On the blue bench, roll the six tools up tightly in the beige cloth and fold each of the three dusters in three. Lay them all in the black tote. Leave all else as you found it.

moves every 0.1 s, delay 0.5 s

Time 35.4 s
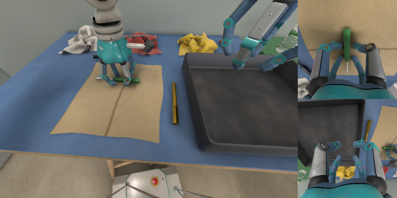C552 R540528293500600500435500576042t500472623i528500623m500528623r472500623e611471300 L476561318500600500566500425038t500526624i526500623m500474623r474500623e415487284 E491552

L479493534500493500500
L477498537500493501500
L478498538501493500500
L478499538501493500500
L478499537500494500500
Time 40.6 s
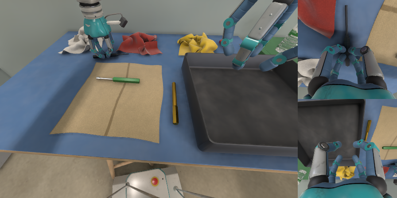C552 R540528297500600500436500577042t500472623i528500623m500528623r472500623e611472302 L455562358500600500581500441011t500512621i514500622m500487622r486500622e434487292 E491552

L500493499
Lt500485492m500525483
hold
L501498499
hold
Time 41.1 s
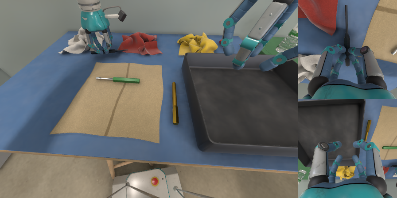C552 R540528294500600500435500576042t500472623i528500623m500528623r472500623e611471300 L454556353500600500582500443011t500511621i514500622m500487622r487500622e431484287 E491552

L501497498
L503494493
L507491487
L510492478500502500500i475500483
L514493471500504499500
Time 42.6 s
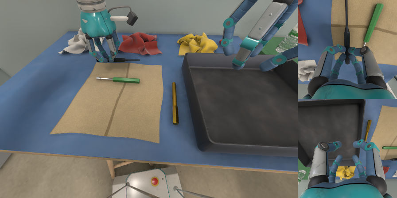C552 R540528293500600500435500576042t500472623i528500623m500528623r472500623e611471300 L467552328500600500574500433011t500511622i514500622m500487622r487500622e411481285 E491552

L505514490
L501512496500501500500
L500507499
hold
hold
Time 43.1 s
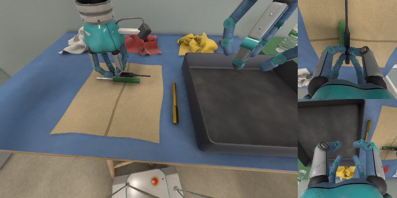C552 R540528297500600500436500577042t500472623i528500623m500528623r472500623e611472302 L475554317500600500565500424011t500511622i514500622m500487622r487500622e410484290 E491552

hold
L500499500i474499481m501525482r524499483
L500500500i474499481m501525482r524499483
Lt500487492i474499481m501525482r524499483
Li474499481m501525482r524499483
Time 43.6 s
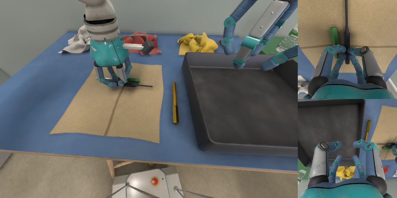C552 R540527293500600500435500576042t500472623i528500623m500528623r472500623e611471300 L476558311500600500566500425011t500511622i514500622m500487622r487500622e411486284 E491552

Li474499481m501525482r524499483
Li474499481m501525482r524499483
Lt500490494i480499487m501520487r519499488
Lt500497499i493500497m500507497r507500497
Lt500501500i501500500m500499500r499500500
Lt500502500i502500500m500498500r498500500
Lt500503500i503500500m500497500r496500500
Lt500504500i504500500m500496500r496500500
Li503500500m500496500
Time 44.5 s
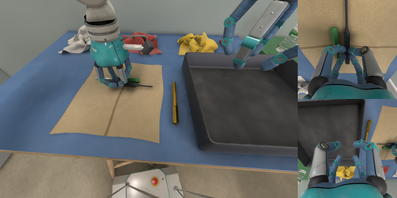C552 R540527293500600500435500576042t500472623i528500623m500528623r472500623e611471300 L476558311500600500566500425011t500512621i514500622m500487622r486500622e412486284 E491552

Lt500504500i503500500m500496500
Lt500504501r498500501
Li502500501m500498501r498500501
Lt500502501r498500501
Lm500499501
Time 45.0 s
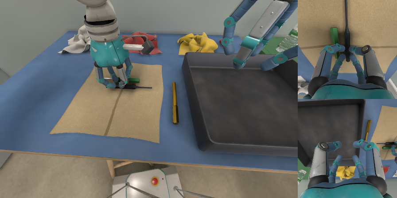C552 R540527293500600500435500576042t500472623i528500623m500528623r472500623e611471300 L476558311500600500566500425022t500517622i519500623m500481622r481500622e412486284 E491552

Lt500501500i501500500
Lr499500500
Lt500501500
Rt500505500i496500500m500496500r504500500 L500498499
R496500499t500506498i493500498m500493498r507500498 L500492499
R491501499t500517492i476500489m500476489r524500489 L499483500
R486502499t500504498i495500498m500495498r505500498 L497475499
R483502500t500511496i484500493m500484493r516500493 L493470498500499500500
R481502500t500493504i510500505m500510505r490500505 L484474497500497500500
R480503500t500501501i497500500m500497500r503500500 L474481496500495500500
R480503501t500492504i511500505m500511505r489500505 L469486495500495500500
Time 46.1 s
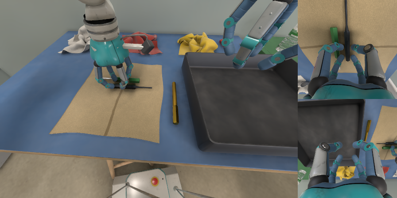C552 R539528293500600500435500576032t500477622i523500622m500523622r477500622e609472302 L475556311500600500566500425029t500521623i521500623m500479623r479500623e411484284 E491552

R481502501 L468489494500495500500
R482502501 L468490495500494500500
R482504501 L467490495500494500500
R482506501 L467490495500495500500
R484509500 L468490494500495500500
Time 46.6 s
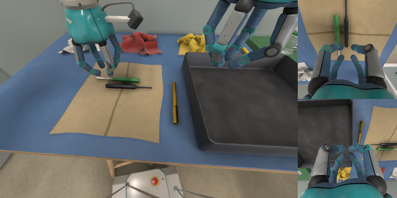C552 R527530294500600500435500576019t500482621i515500620m500515620r485500620e598475306 L465543309500600500570500429029t500521623i521500623m500479623r479500623e400476281 E491552

R490513500 L468490494500494501500
R495517499 L468490495500494501500
R498516500 L471490495499495500500
R499514499 L474492495499496500500
R500511499 L479494497500497500500
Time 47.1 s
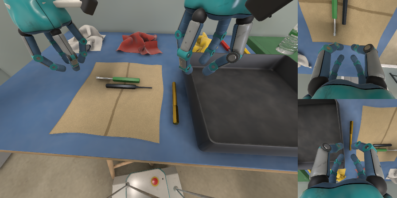C552 R518534295500600500435500576031t500478623i522500623m500522623r478500623e588479309 L447538306501600500577500437029t500521623i521500623m500479623r479500623e384472272 E491552

R500507499 L486495498500498500500
R500503499 L493496498
hold
hold
hold
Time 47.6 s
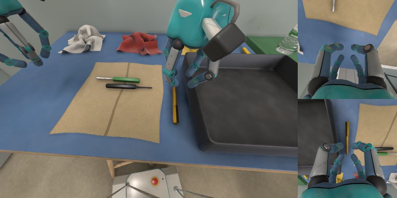C552 R516542295500600500434500575031t500478623i522500623m500522623r478500623e587484308 L432534304500600500582500443029t500521623i521500623m500479623r479500623e374468262 E491552

R500501497500500498500
R500504494500500495500
R498506492499500492500
R497507490499500490500
R498509489499500489500
R498510490499500489500
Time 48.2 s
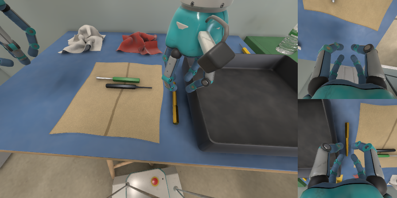C552 R516544295501600500434500576031t500478623i522500623m500522623r478500623e586485308 L430533303500600500583500444029t500521623i521500623m500479623r479500623e373467261 E491552

R499512493500500493500
R500513495500500497500
R500513497
R500513499
R500512499
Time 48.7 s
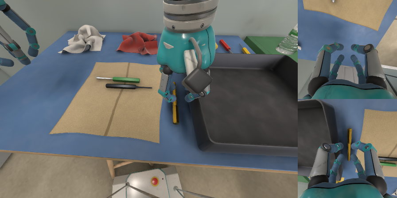C552 R516549290520598498436514576031t500478623i522500623m500522623r478500623e574488309 L430533303500600500583500444029t500521623i521500623m500479623r479500623e373467261 E491552

R500511499
R500508499
R500505500
R500502500
hold
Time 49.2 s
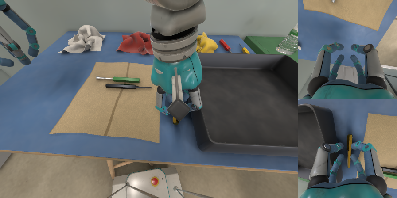C552 R516556289523597498436516576031t500478623i522500623m500522623r478500623e572492308 L430533303500600500583500444029t500521623i521500623m500479623r479500623e373467261 E491552

hold
R500499499500500502500
R500500499500500504500
R499501499501500506500
R498501500501500507500
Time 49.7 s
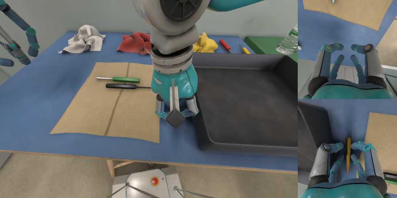C552 R516560289523597498436516575031t500478623i522500623m500522623r478500623e572494307 L430533303500600500583500444029t500521623i521500623m500479623r479500623e373467261 E491552

R498500500501500507500
R499500500501500506500
R500501499500500505500
R499500499500500504500
hold
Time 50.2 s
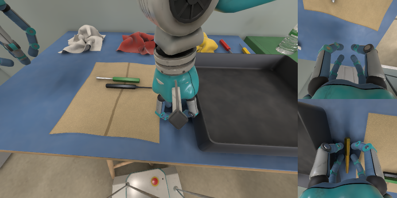C552 R515561289514599499435510575031t500478623i522500623m500522623r478500623e576495307 L430533303500600500583500444029t500521623i521500623m500479623r479500623e373467261 E491552

R500499500
hold
hold
Rt500505500i497500500m500497500r503500500
Ri496500500m500496500r504500500
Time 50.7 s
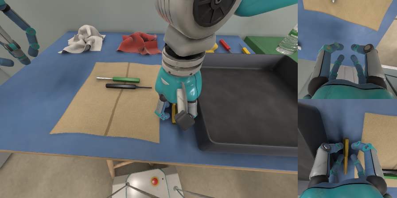C552 R514561289506600500435504575031t500478623i522500623m500522623r478500623e580495306 L430533303500600500583500444029t500521623i521500623m500479623r479500623e373467261 E491552

Rt500505500r504500500
Rt500505500i496500500m500496500r505500500
Rt500505500i496500500m500496500r505500500
Rt500505500i496500500m500496500r505500500
Rt500501500i498500500m500496500r501500500
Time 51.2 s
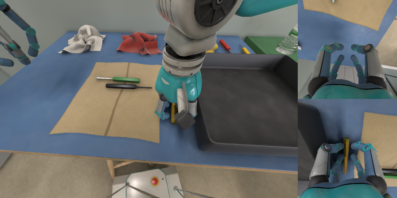C552 R514562289506600500435504575026t500481623i520500623m500520623r480500623e580495306 L430533303500600500583500444029t500521623i521500623m500479623r479500623e373467261 E491552

Ri501500500m500496500r499500500
Rm500495500
Rt500507497i492500497m500494497r508500497
Rt500508496i490500496m500493496r511500495
Rt500508496m500493495r512500495
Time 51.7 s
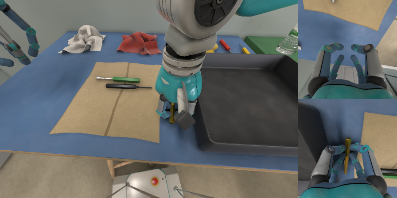C552 R514562293506600499436504577015t500486624i517500623m500514623r483500624e580496308 L430534309500600500582500442029t500521623i521500623m500479623r479500623e372467269 E491552

Ri490500495m500490494r512500494
Rt500507497i488500495m500488494r513500494
Rt500508496i487500493m500487493r514500493
Rt500510495i486500492m500486492r515500492
Ri485500492m500485492r516500492
Rt500511494i483500491m500484491r517500491
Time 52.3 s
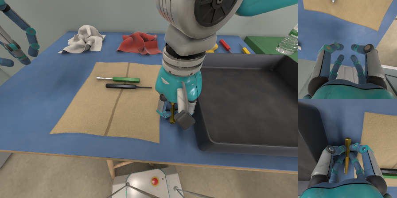C552 R514561289506600499435504575013t500488623i515500623m500514623r485500623e580495306 L430533303500600500583500444029t500521623i521500623m500479623r479500623e373467261 E491552

Rt500512493i482500490m500482490r518500490
Rt500513493i481500489m500481489r519500489
R499497499t500514492i480500488m500480488r520500488
R498494499i479500487m500479487r522500487
R498491499t500515491i477500486m500478486r523500486
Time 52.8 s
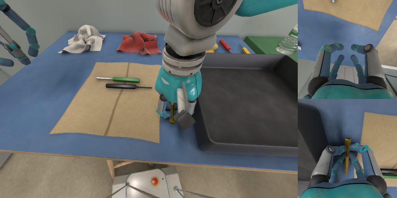C552 R514562289506600499435505575012t500488623i515500623m500514623r485500623e580495306 L430533303500600500583500444029t500521623i521500623m500479623r479500623e373467261 E491552

R497490499t500516490i476500485m500477485r524500485
R497490500t500517490i475500484m500475484r525500484
R498491499t500517489i474500483m500474483r526500483
R498493499t500518489i473500482m500473482r527500482
R498494499t500519488i472500481m500472481r528500481
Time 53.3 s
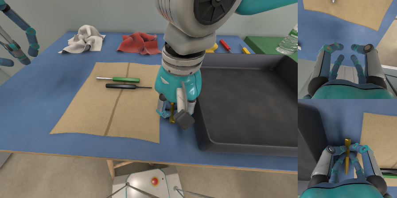C552 R514560289506600499435505575012t500488623i515500623m500514623r485500623e579495306 L430533303500600500583500444029t500521623i521500623m500479623r479500623e373467261 E491552

Rt500520487i471500480m500471479r529500480
Ri470500479m500470478r529500479
Rt500521486i470500478m500470477r530500477
Rt500522485i469500476m500469475r531500476
R500498500i468500475m500468474r532500475
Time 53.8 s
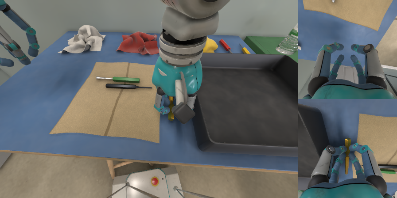C552 R513556289506600499435505575012t500489622i515500623m500514623r486500623e578493307 L430533303500600500583500444029t500521623i521500623m500479623r479500623e373467261 E491552

R496495501500497501500t500523484i467500474m500467473r533500474e497494503
R492491504500492502500t500524483i466500473m500466472r534500473
R486488506500488503500t500524482i465500472m500465471r534500471
R482485509500485503500
R481487511500484503500
R483490511500483503500
R489494509500483502500
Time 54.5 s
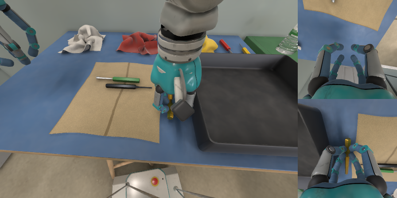C552 R511555290505600499430504572012t500489622i515500623m500514623r486500623e577491308 L430533303500600500583500444029t500521623i521500623m500479623r479500623e373467261 E491552

R493496506501483500500
R494498505501483500500
R494498506500484500500
R493498508500484500500
R492499508500483500500
